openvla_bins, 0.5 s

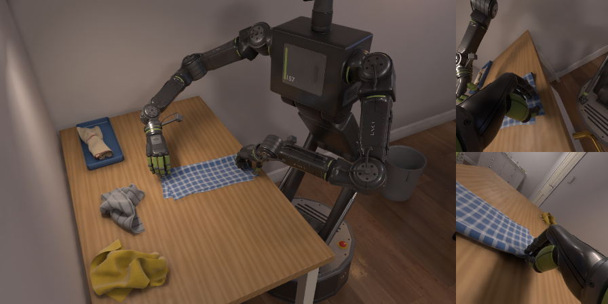R -222 72 1350, 12 94 31, 25 27 -93, 0, tips 14 34 124, 23 48 125, 3 47 125, -13 47 121, -28 49 109. L 86 59 1364, -4 72 69, 52 60 -60, 22, tips 15 -28 124, 21 -65 125, 4 -65 125, -13 -66 121, -27 -68 109. Base. Camera 1672, -4 -80 -60

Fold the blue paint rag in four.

128 127 129 128 128 128 44 126 109 133 130 147 131 127 144 130 128 142 128 128 143 128 128 125 126 128 128 128 73 128 128 128 128 128 128 128 128 128 128 128 128 128 128 128 128 128 128
